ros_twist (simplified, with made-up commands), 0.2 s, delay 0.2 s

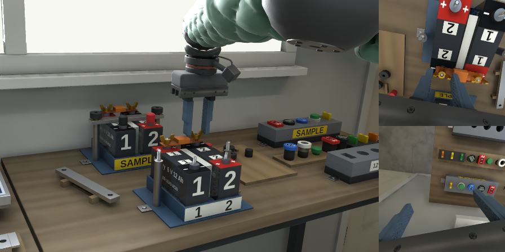R 661 -301 343, 0 0 -100, 0 100 0, 110. L 774 342 134, 0 0 -100, 39 92 0, 32. Base. Camera 250 1044 400, 59 -76 -29, -78 -63 6

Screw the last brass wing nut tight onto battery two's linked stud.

right_twist: {linear: {x: 0.000, y: 0.000, z: 0.000}, angular: {x: 0.00, y: 0.00, z: 0.00}}
right_gripper: {position: 0.110}
left_twist: {linear: {x: 0.000, y: 0.000, z: 0.000}, angular: {x: -0.01, y: 0.00, z: -2.08}}
left_gripper: {position: 0.000}
cmd_vel: {linear: {x: 0.000, y: 0.000}, angular: {z: 0.00}}
